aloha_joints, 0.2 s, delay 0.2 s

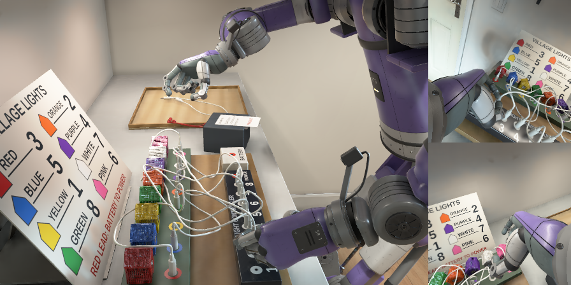R joints 97 36 -86 131 18 -89 143, 499 -2 188, 40 58 -71, 82 -57 0, 35, tips 16 12 111, 15 81 112, 6 43 74, -10 40 66. L joints 104 105 -125 115 74 16 68, 387 374 80, 44 -73 -53, -84 -55 6, 0, tips 16 -36 106, 19 -54 108, 7 -45 62, -11 -43 55. Torso joints 424. Base. Camera 464 893 465, -4 -92 -40, -100 5 -1
[1.821, 1.824, -2.190, 2.005, 1.284, 0.287, 1.193, 0.00, 0.016, -0.036, 0.106, 0.019, -0.054, 0.108, 0.007, -0.045, 0.062, -0.011, -0.043, 0.055, 1.697, 0.630, -1.497, 2.294, 0.314, -1.555, 2.489, 0.36, 0.016, 0.012, 0.111, 0.015, 0.081, 0.112, 0.006, 0.043, 0.074, -0.010, 0.040, 0.066, 0.424, 0.000, 0.000, 0.000]

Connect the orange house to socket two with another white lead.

[1.821, 1.796, -2.222, 1.979, 1.301, 0.332, 1.179, 0.00, 0.020, -0.056, 0.094, 0.024, -0.034, 0.092, 0.007, -0.045, 0.062, -0.010, -0.043, 0.056, 1.697, 0.629, -1.497, 2.293, 0.314, -1.555, 2.489, 0.36, 0.016, 0.012, 0.111, 0.015, 0.081, 0.112, 0.006, 0.043, 0.074, -0.010, 0.040, 0.066, 0.424, 0.000, 0.000, 0.000]
